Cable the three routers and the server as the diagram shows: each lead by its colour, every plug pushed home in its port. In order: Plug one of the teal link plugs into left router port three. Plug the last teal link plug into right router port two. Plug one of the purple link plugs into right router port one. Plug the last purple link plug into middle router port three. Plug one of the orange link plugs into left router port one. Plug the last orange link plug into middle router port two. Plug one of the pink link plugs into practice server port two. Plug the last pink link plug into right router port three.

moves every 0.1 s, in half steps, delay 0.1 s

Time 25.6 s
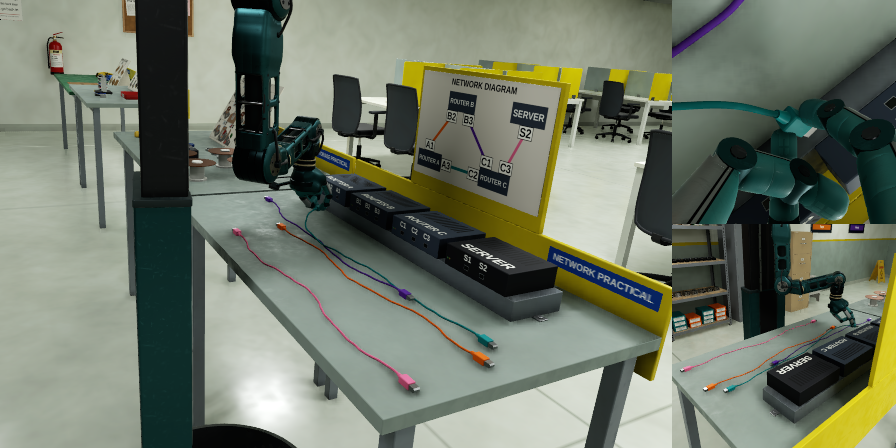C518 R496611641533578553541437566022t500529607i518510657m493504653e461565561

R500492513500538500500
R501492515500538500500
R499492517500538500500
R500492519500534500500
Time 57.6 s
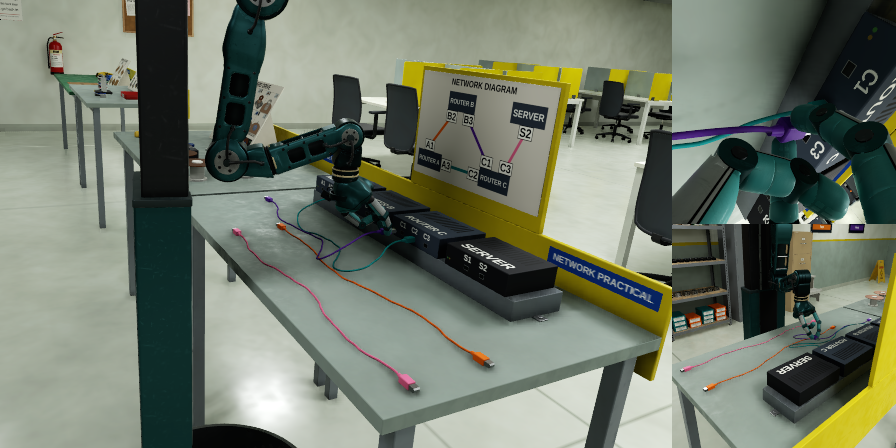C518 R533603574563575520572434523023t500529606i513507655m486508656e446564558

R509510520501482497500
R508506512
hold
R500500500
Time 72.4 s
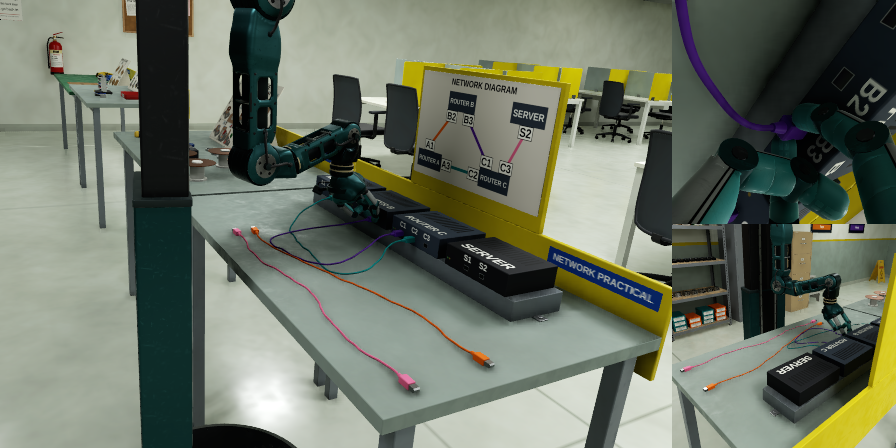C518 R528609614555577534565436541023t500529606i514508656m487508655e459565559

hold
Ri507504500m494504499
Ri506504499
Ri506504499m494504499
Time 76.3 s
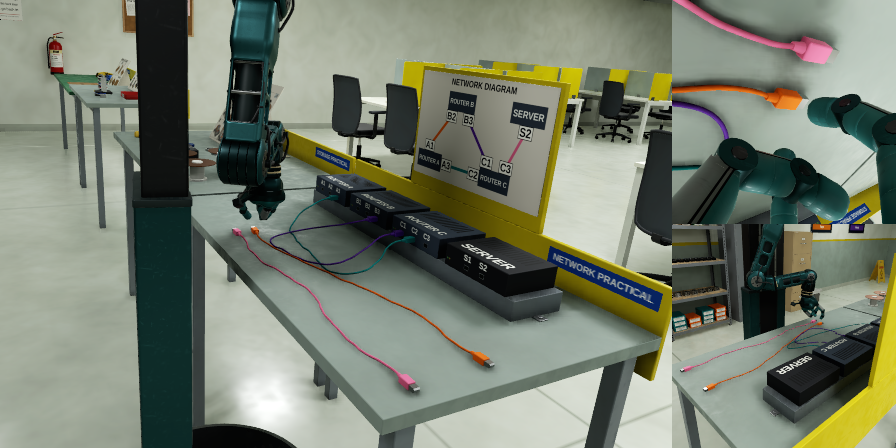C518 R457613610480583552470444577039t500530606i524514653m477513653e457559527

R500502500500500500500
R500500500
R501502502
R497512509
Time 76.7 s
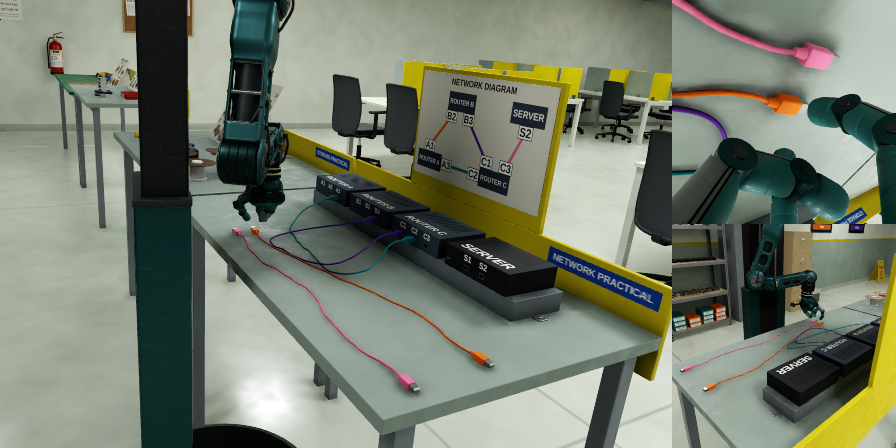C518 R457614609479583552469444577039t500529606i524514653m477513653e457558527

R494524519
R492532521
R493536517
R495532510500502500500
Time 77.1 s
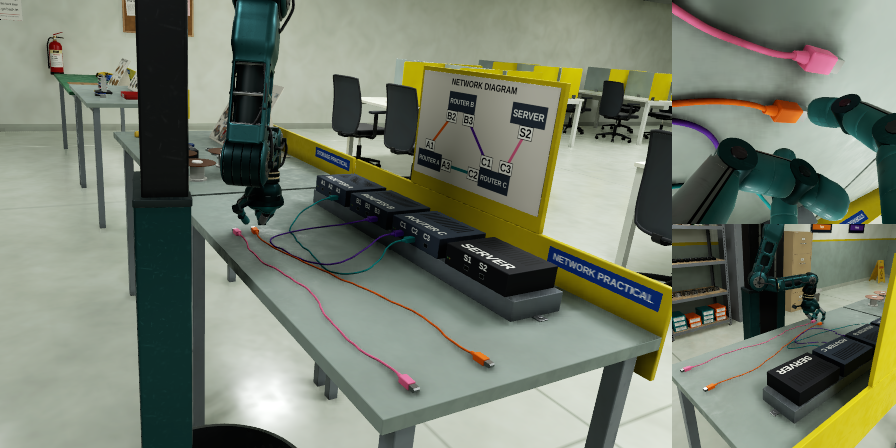C518 R456618612479583552469444577039t500530606i524514653m477513653e459560530

R497522505
R500512500
R500504500
hold
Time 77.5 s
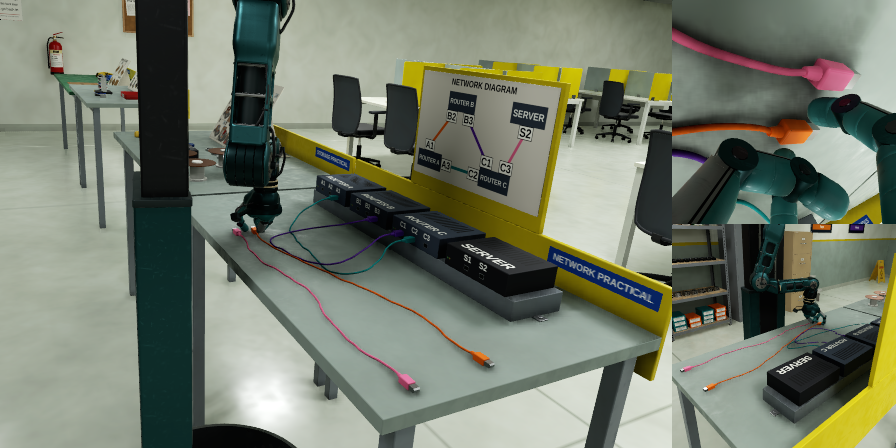C518 R455623614480583552470444577039t500529606i524514653m477513653e459560532

hold
Ri494496501m506496501
hold
Ri494496501m506496501
Ri494496501m506496501
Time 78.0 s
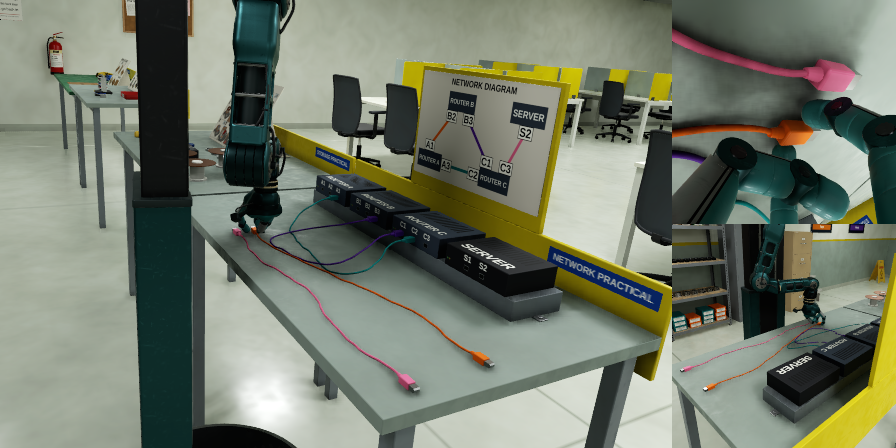C518 R455623614480583552470444577032t500529606i519511654m481511654e459560532

Ri493496500m507496500
Ri493496500m506496500
Ri493496499m507496499
Ri491495498m508495498
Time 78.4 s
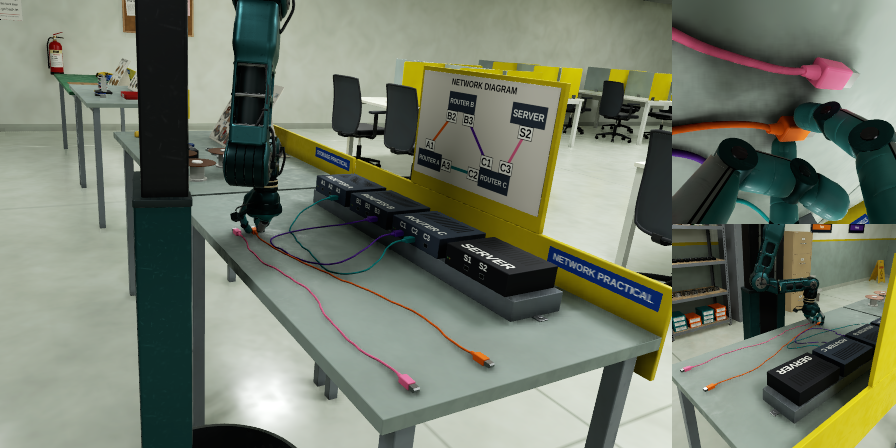C518 R455623614480582553470443577025t500530606i515508655m486508655e459560532

hold
hold
R503490503498508501500
R506478511500518500500
R511470526502526499500m508496497
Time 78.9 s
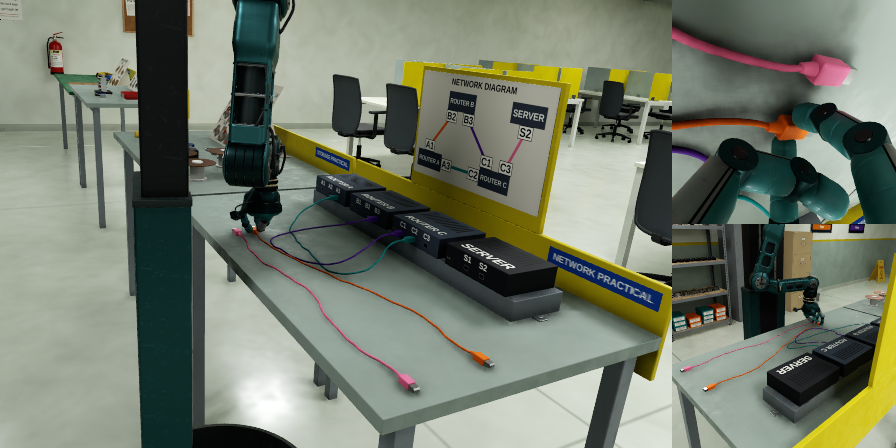C518 R456621614481583553473444578024t500529606i514508656m486508656e459560531

R516474537500532500500i493496497
R523480545500538500500
R525484549500540500500
R527488550500538500500
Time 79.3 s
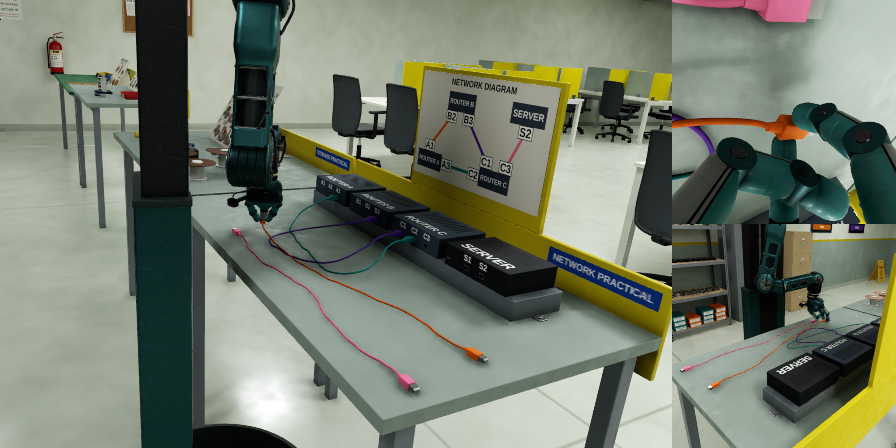C518 R460616622495582557492443582024t500530606i514508656m486508656e460562537

R526490553502538499500
R528492552502538499500
R526490553502540499500
R528490552500540500500
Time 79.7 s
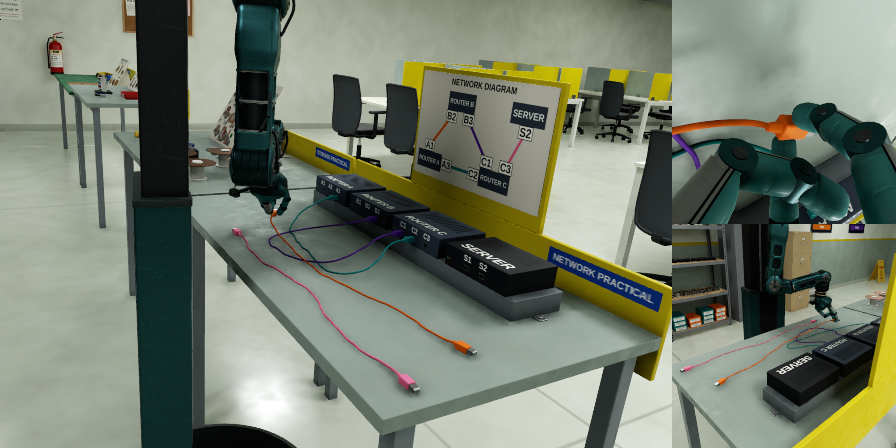C518 R466614633511582556515443581024t500530606i514508656m486508656e460564547

R527492554500538500500
R527492554500538500500
R527492554500540500500
R528492554500540500500
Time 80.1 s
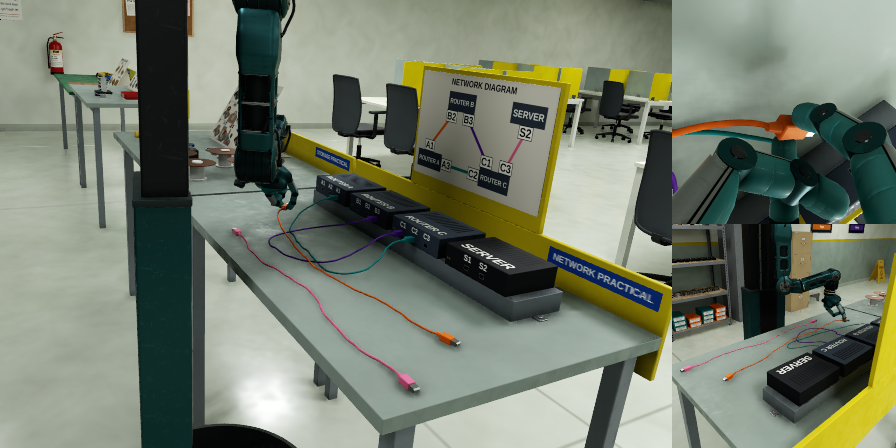C518 R472612644526582551537443573024t500529606i514508656m486508656e460565560

R528490554500538500500
R528490554500538500500
R528490554500538500500
R529490556500538500500
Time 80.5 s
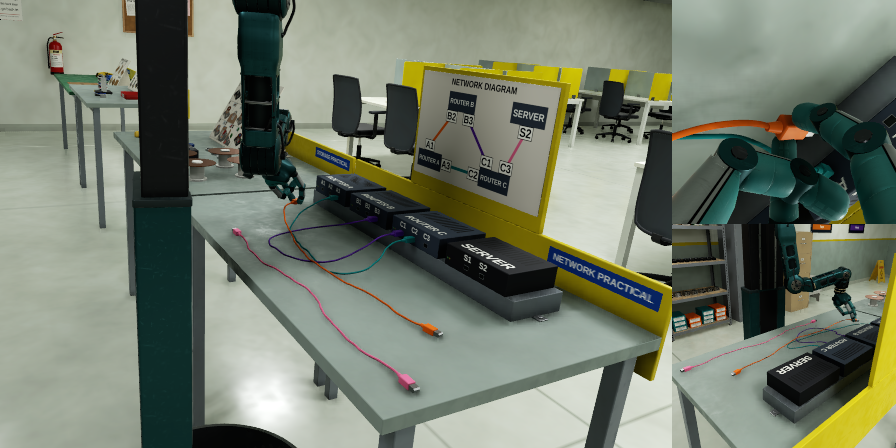C518 R478611655539582542556443560024t500530606i514508656m486508656e461564574

R527490556500538500500
R524490553500534500500
R518492549500530500500
R515496544501522502500
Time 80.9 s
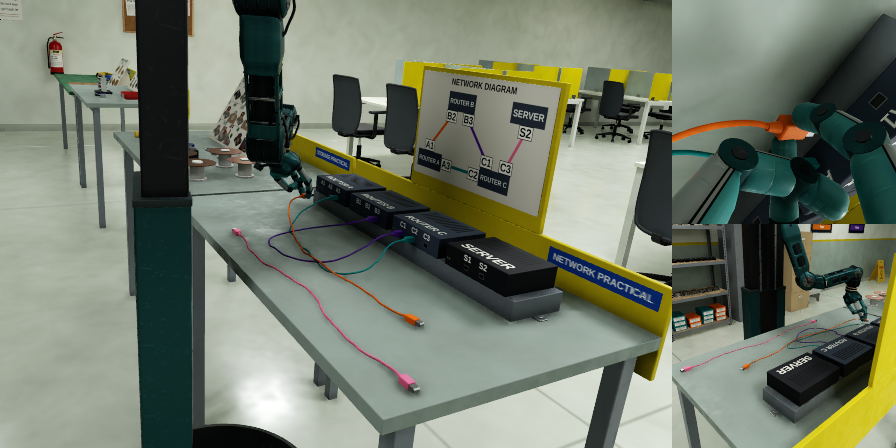C518 R484609666549582530569443544024t500529606i514508656m486508656e463560589

R509500535501516502500
R504500520
hold
R500500500500500500500
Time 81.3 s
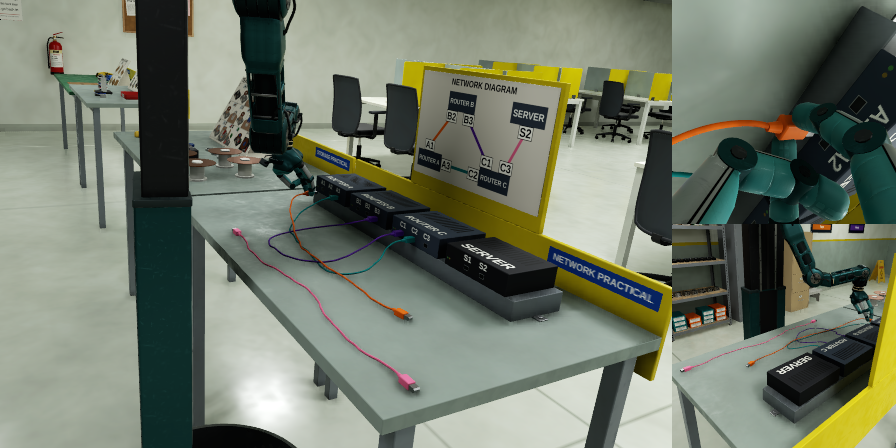C518 R485609671551582525574443537024t500530606i514508656m486508656e464556598

hold
hold
hold
hold
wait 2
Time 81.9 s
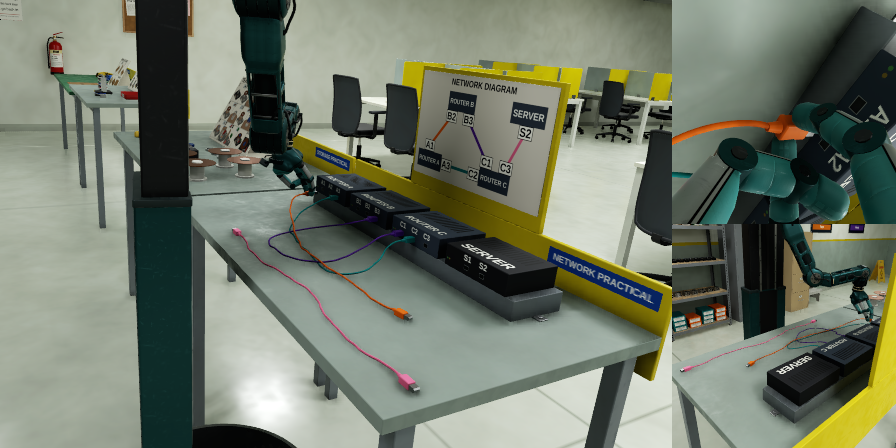C518 R485609672551582525574443537024t500530606i514508656m486508656e464556598

R496498514498502501500
R495498529494502502500
R499496540495502504500
R506498538495502504500
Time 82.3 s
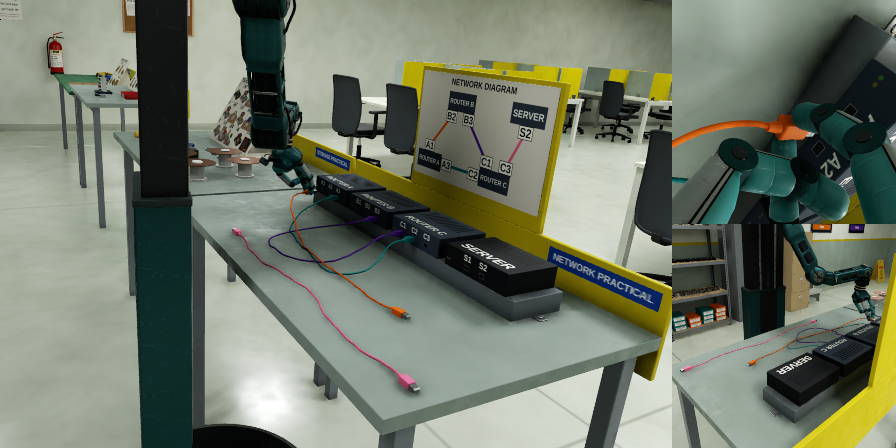C518 R485609675551583522574445538024t500529606i514508656m486508656e464554602

R512498530
R515498520
R516498511
R517498507
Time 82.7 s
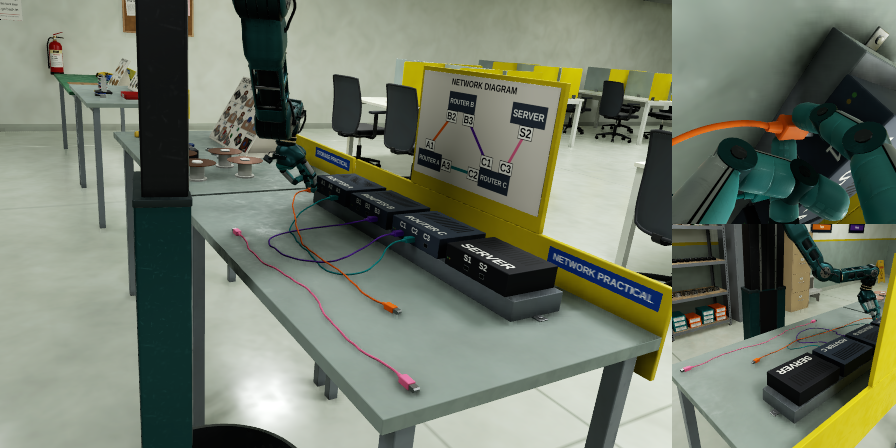C518 R487608681550584521575446538024t500530606i514508656m486508656e465549610

R518500509
R518502509
R518500509
R518500511
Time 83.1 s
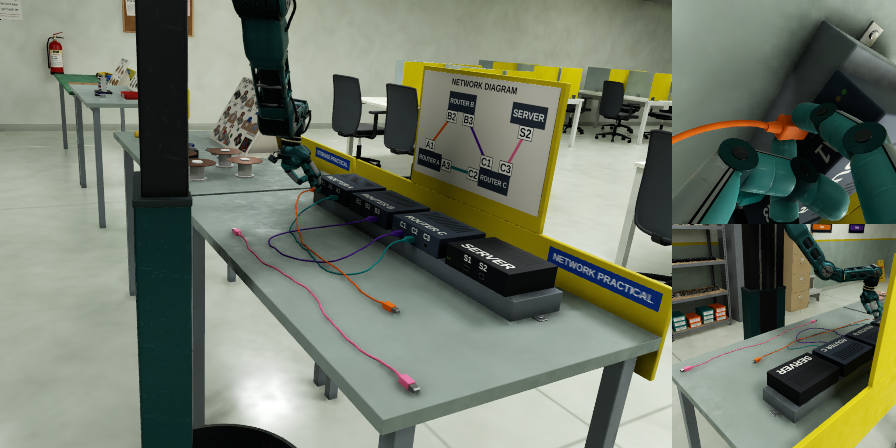C518 R490609682550584521575446538024t500529606i513508656m486508656e467548612

R520500510500502500500
R522500510
R520500510
R516502510
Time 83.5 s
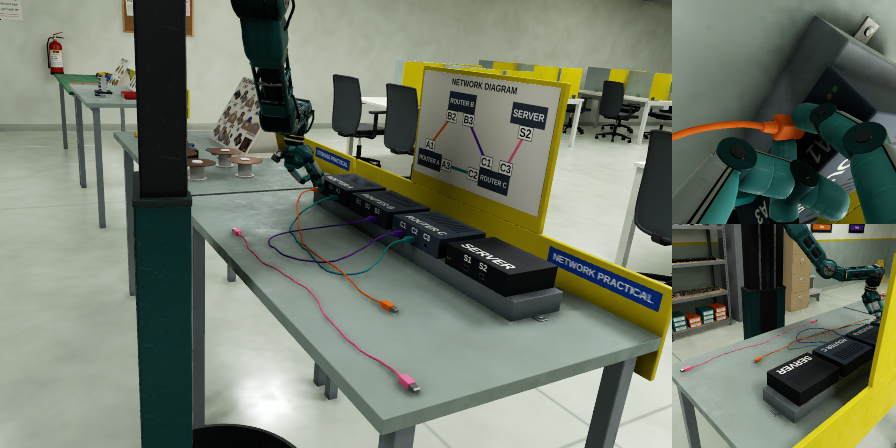C518 R493608684550584520576447538024t500530606i513508656m486508656e468546614

hold
R507500502
hold
hold
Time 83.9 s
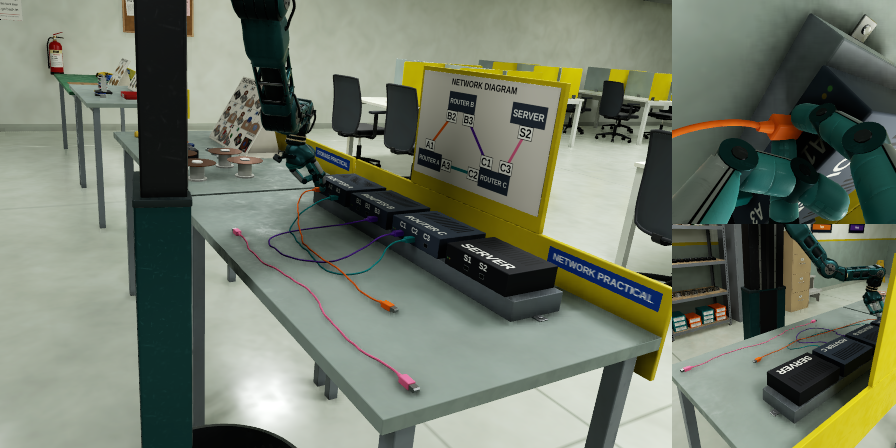C518 R494608684549585520576447538023t500530606i513507656m486508656e469545614

R510502505
R512502504
hold
R512502504
hold
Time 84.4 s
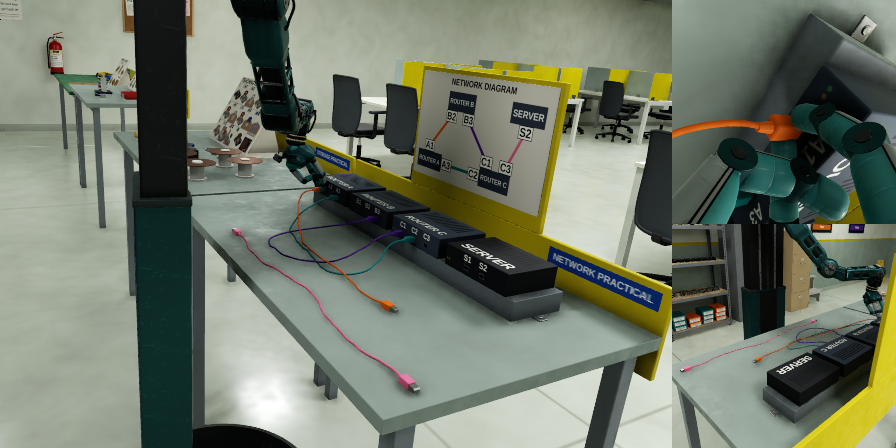C518 R494608684549585520576447538023t500529606i513507656m486508656e469545615

hold
R504502501
R496502495
R494502496
hold
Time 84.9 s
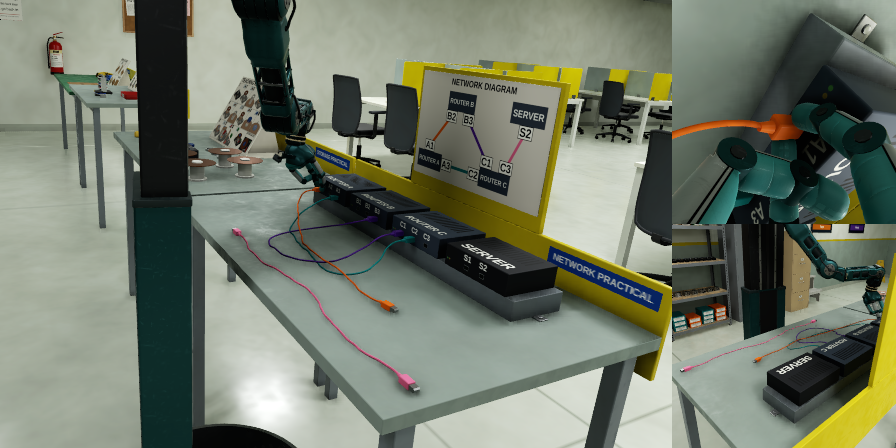C518 R493608684550584520576446537024t500530606i513508656m486508656e469546614

hold
hold
Ri507504500m493504500
hold
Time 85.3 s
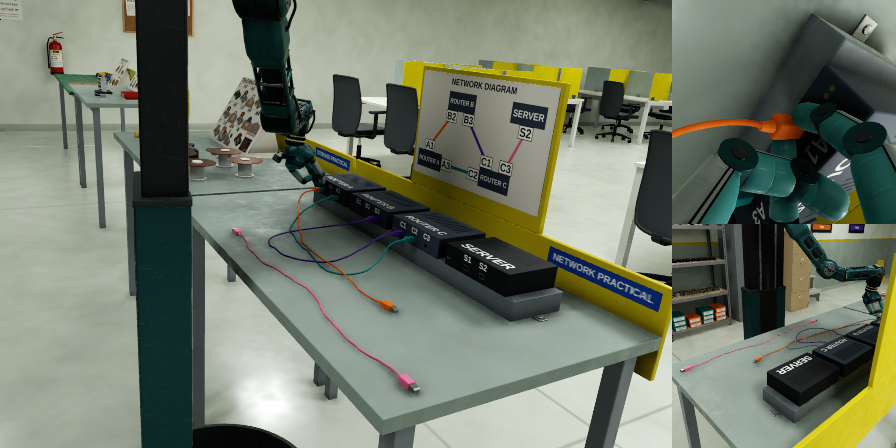C518 R493608684550584520576446537024t500530606i514508656m486508657e468546614

Ri506504499m494504499
R500498500i506504499m494504499
Rm497502499
Ri503502500
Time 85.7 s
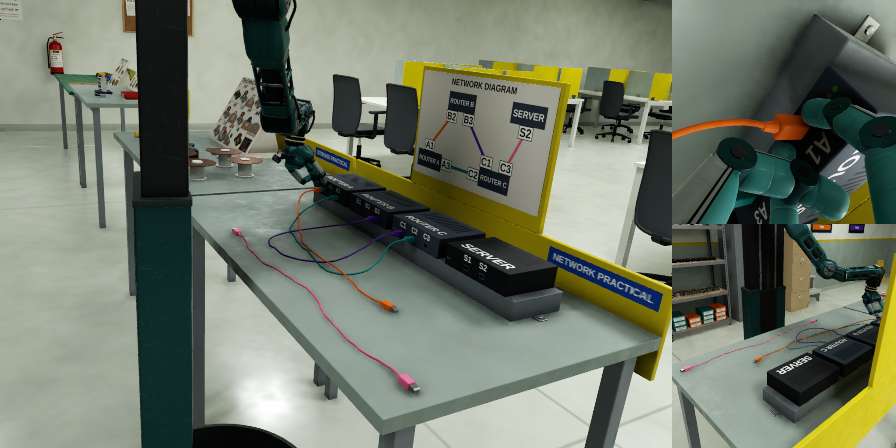C518 R493608684550584520576447538035t500529606i521512655m478512655e468546613

Ri503502501
Rm501500500
Ri503501502
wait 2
R488504496503496497500i503502502
R477506489507494496500
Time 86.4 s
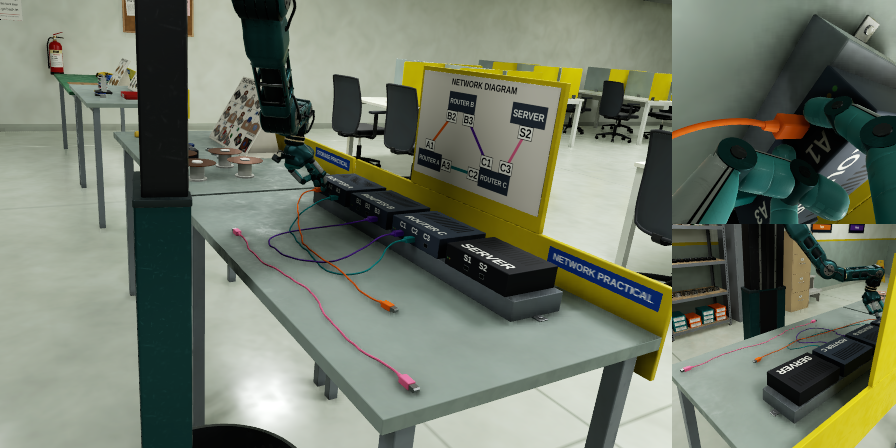C518 R493608684550584520576446538036t500529606i521512656m478513655e468546613

R472508484509494495500i501501500
R477506487507496496500i501501498m499501499
R485504492i502501498m499501498
R495500497502498499500i502501498
